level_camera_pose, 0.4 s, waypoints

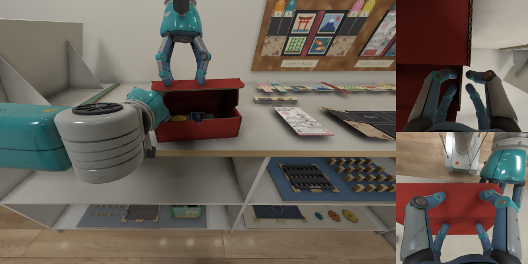R -31 91 313, 1 97 -23, -78 15 61, 80, tips 0 -47 123, 49 0 123, 0 47 123, -46 0 123. L -109 149 316, -5 25 97, -68 70 -21, 28, tips 0 19 123, 19 0 123, 0 -23 123, -19 0 123. Base. Head 0 38. Camera 1056, 0 62 79, 100 0 0
R492523328501597477422515561080t500500500i500500500m500500500r500500500 L473537329495525597432570479028t500500500i500500500m500500500r500500500 B500500500 E500500

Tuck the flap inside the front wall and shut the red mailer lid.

R493524328502597478422516561080t500500501i492500501r500500501 L473536326495526597432570478026m500502500
